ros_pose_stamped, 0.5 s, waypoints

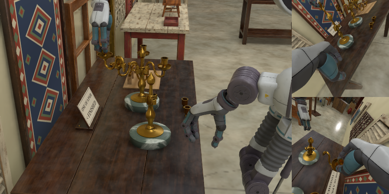R 699 134 338, -4 -3 -100, 3 100 -3, 16, tips 22 37 153, 31 77 155, 5 70 154. L 312 408 136, -2 0 -100, -88 47 1, 50, tips 21 -23 153, 30 -93 154, 6 -93 154. Camera 371 1400 741, 12 -90 -43, -99 -14 1
right_pose: {position: {x: 0.6994, y: 0.1342, z: 0.3376}, orientation: {x: -0.015, y: -1.000, z: 0.016, w: 0.018}}
right_gripper: {position: 0.0160}
right_thumb: {thumb_x: 0.0216, thumb_y: 0.0371, thumb_z: 0.1529}
right_index: {index_x: 0.0308, index_y: 0.0772, index_z: 0.1548}
right_middle: {middle_x: 0.0051, middle_y: 0.0698, middle_z: 0.1541}
left_pose: {position: {x: 0.3119, y: 0.4076, z: 0.1360}, orientation: {x: 0.515, y: -0.857, z: -0.003, w: 0.007}}
left_gripper: {position: 0.0498}
left_thumb: {thumb_x: 0.0211, thumb_y: -0.0230, thumb_z: 0.1533}
left_index: {index_x: 0.0300, index_y: -0.0930, index_z: 0.1543}
left_middle: {middle_x: 0.0058, middle_y: -0.0933, middle_z: 0.1543}

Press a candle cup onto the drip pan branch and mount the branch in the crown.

right_pose: {position: {x: 0.6555, y: 0.2138, z: 0.2929}, orientation: {x: 0.177, y: -0.984, z: 0.020, w: 0.018}}
right_gripper: {position: 0.0012}
right_thumb: {thumb_x: 0.0245, thumb_y: 0.0640, thumb_z: 0.1440}
right_index: {index_x: 0.0295, index_y: 0.0584, index_z: 0.1479}
right_middle: {middle_x: 0.0062, middle_y: 0.0601, middle_z: 0.1499}
left_pose: {position: {x: 0.3115, y: 0.4075, z: 0.1360}, orientation: {x: 0.515, y: -0.857, z: -0.003, w: 0.007}}
left_gripper: {position: 0.0500}
left_thumb: {thumb_x: 0.0212, thumb_y: -0.0235, thumb_z: 0.1533}
left_index: {index_x: 0.0300, index_y: -0.0924, index_z: 0.1545}
left_middle: {middle_x: 0.0058, middle_y: -0.0937, middle_z: 0.1549}
